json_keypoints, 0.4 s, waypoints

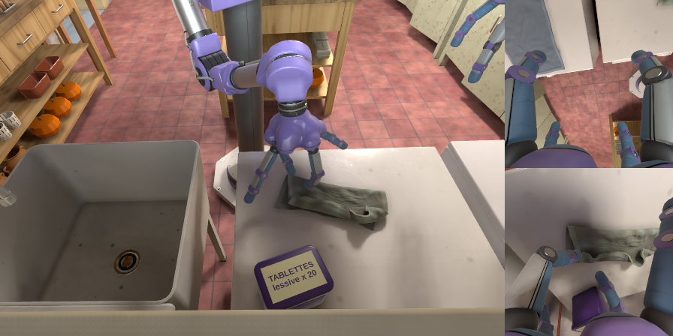R 681 -262 84, 25 0 -97, 97 0 25, 45, tips 0 -32 179, 146 0 158, 0 32 179, -145 0 158. L 789 221 289, 10 10 -99, 2 -99 -10, 195, tips 0 110 179, 110 0 179, 0 -110 179, -110 0 179. Camera 994 -575 643, -55 32 -77, 54 84 -4
{"right": {"points": [651.5, -261.6, 200.2, 649.9, -261.6, 75.9, 713.0, -261.8, 92.2], "thumb": [0.0, -32.4, 179.2], "index": [146.0, 0.0, 157.5], "middle": [-0.2, 32.3, 179.0], "ring": [-145.5, 0.0, 158.0]}, "left": {"points": [777.2, 208.6, 407.2, 791.5, 113.9, 277.5, 787.3, 328.2, 299.5], "thumb": [0.0, 109.8, 178.8], "index": [109.9, 0.0, 178.8], "middle": [0.0, -109.9, 178.8], "ring": [-109.9, 0.0, 178.8]}}

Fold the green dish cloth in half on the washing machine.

{"right": {"points": [692.7, -239.1, 199.6, 698.2, -240.6, 77.5, 743.1, -236.6, 88.3], "thumb": [0.0, -19.6, 176.4], "index": [143.0, 0.0, 160.5], "middle": [-0.2, 17.2, 175.4], "ring": [-143.5, 0.0, 160.1]}}
